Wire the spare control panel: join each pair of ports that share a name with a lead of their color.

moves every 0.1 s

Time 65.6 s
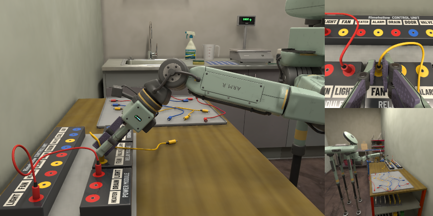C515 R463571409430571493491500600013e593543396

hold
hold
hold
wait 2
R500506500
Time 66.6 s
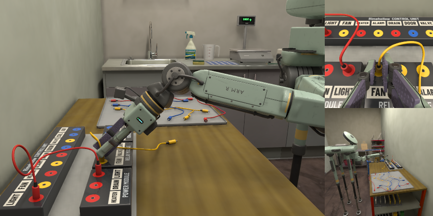C515 R463571409427568493491501600013e594545396

R499523500
hold
hold
R499521500
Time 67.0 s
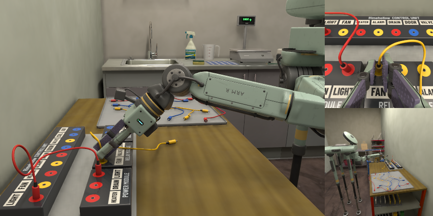C515 R463572409427568493491501600012e595546396

R499522500
hold
hold
hold
R498511500
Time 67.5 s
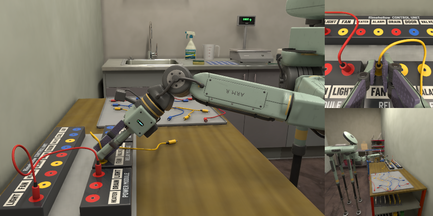C515 R463572409427568493491501600012e595546396

R498503500501500495510
R499501500
hold
R499500501500500500500
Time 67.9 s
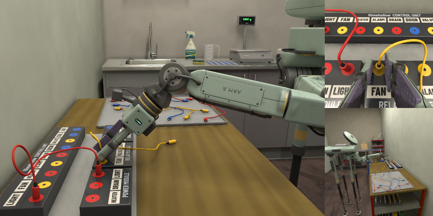C515 R463573409430571493491500600022e594544396

R500499501
R504494501
R510487501
R519474502
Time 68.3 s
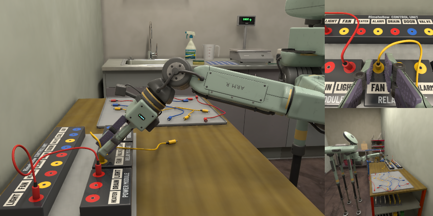C515 R466569410430571493491500600022e595543396

R528464503
R534458508500499497500
R536462515501497494500
R534474528502494488500
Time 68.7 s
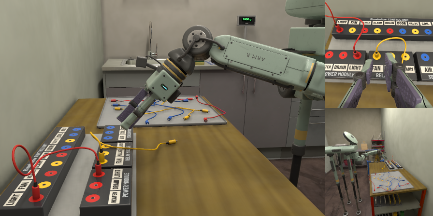C515 R480553414434574491488500599022e604534395

R531490540504491481500
R528503551505488476500
R525512555506486474500
R524516558508485473500
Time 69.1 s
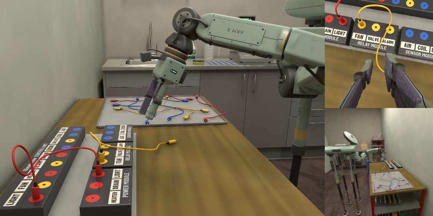C515 R492555435464592489470500595022e594518400

R523517558510485473500
R522522555511486475500
R521530552511487477500
R516538540509490482500
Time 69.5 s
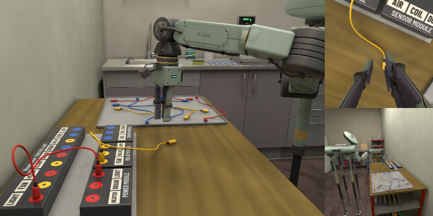C515 R501565457498600499452500588022e578514406

R510541527507494488500
R506535514504497494500
R502524506502499498500
R501512501
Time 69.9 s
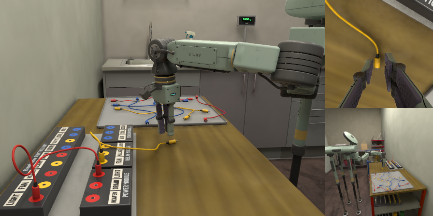C515 R503578462506600503449500586022e572520407

R500504500
hold
hold
R500504499500501500500
R500509498
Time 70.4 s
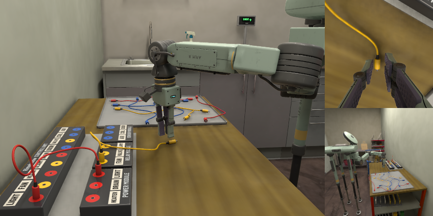C515 R503579462506600503450500586022e572521407

R501513498500502500500
R501514498500502500500
R501513499
R500510500
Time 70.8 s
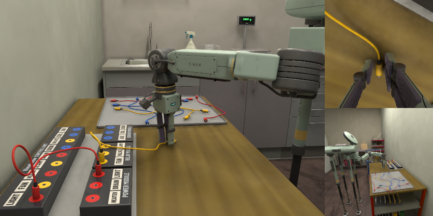C515 R503585461506600503451500587022e572524406

R500505500
hold
R500500500
R500500500500500500489
hold
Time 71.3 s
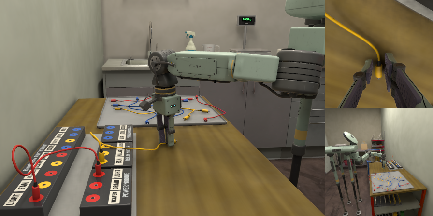C515 R503585461506600503451500587022e572524406

hold
hold
hold
hold
R498493498499501501500
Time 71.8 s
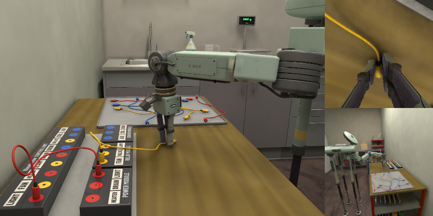C515 R503585461506600503451500587013e572524406

R496484496499502502500
R493469493498503503500
R490457489497504505500
R485448482496505507500
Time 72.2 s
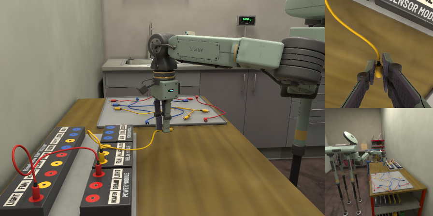C515 R500571457500600500456500590013e574518407

R481446475496506509500
R476452467495506511500
R472459461494507513500
R468468454494507514500
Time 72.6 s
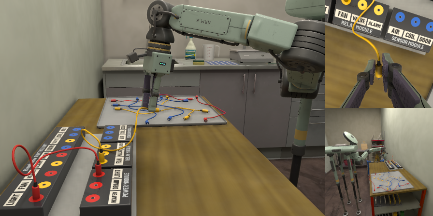C515 R489551443483598494465500593013e578510408

R466477451495507514500
R463483447495507515500
R464487448495507515500
R463488446495506515500
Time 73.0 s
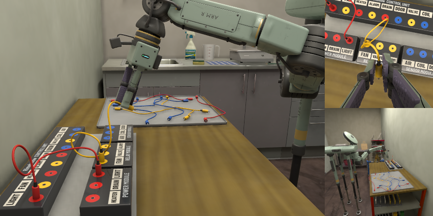C515 R474544421463592490474500597013e580513406

R464488447496506515500
R463488446496507516500
R463489447496507516500
R463493448496506516500
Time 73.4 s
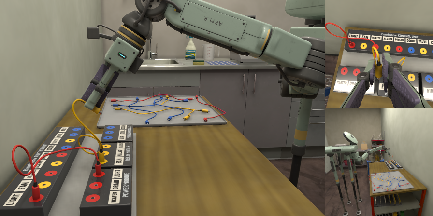C515 R458539399443582491484500599013e578519404

R465499451497506515500
R470513459498505512500
R476529470499503510500
R484544484499502506500
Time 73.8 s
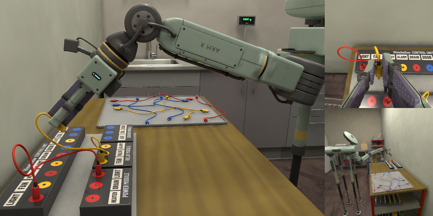C515 R447546384431572493490500600013e574528404

R490552492499501503500
R491552497
R488545499
R479531499
